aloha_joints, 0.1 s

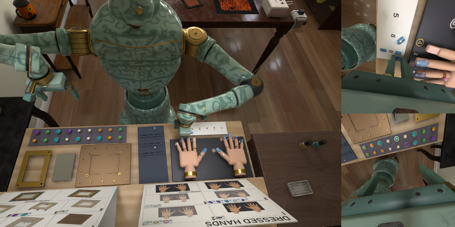R joints 137 72 -90 131 -110 134 -167, 358 -294 1032, -2 1 -100, 1 -100 -1, 110. L joints 97 51 -96 126 110 -100 15, 423 195 802, 0 0 -100, 100 -3 0, 16. Torso joints 204. Base. Camera 784 75 1682, -47 7 -88, 5 100 5
[1.688, 0.888, -1.669, 2.204, 1.921, -1.753, 0.269, 0.14, 2.398, 1.253, -1.579, 2.290, -1.918, 2.336, -2.908, 1.00, 0.204, 0.000, 0.000, 0.000]

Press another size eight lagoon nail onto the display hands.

[1.687, 0.888, -1.669, 2.203, 1.920, -1.752, 0.268, 0.13, 2.398, 1.252, -1.579, 2.290, -1.918, 2.336, -2.908, 1.00, 0.204, 0.000, 0.000, 0.000]
